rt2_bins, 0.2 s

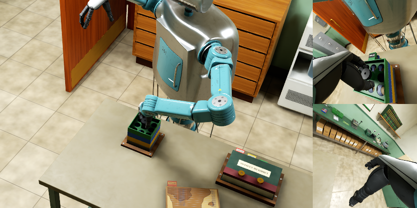R 470 -51 517, 0 0 -100, 100 0 0, 96, tips 15 -12 123, 21 106 124, 4 106 125. L 358 192 126, 0 1 -100, 25 97 1, 43, tips 15 -18 125, 21 -76 126, 4 -76 125. Base. Camera 1111 1349 1530, -41 -60 -68, -86 50 9

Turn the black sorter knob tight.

0 128 128 128 128 128 128 0 128 128 128 128 128 128 128 128 128 128 127 128 127 128 185 182 128 118 128 128 136 128 128 135 128 128 128 128
